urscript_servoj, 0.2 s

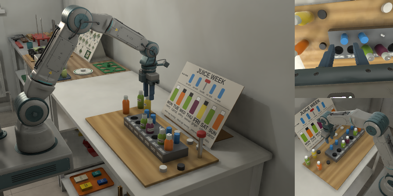R joints 0 27 2 95 -1 58 1, 585 11 1004, 0 0 -100, 1 -100 0, 40. Torso joints 508. Base. Camera -107 -1207 1576, 45 80 -38, 87 -49 1
servoj([0.0001, 0.4728, 0.0289, 1.6544, -0.0187, 1.0107, 0.0251])
rq_move(162)
set_torso([0.508])
set_base([0.000, 0.000, 0.0000])

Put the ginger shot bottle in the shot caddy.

servoj([-0.0824, 0.5403, 0.0402, 1.5402, -0.0255, 1.0555, 0.1185])
set_base([0.000, 0.000, -0.0001])
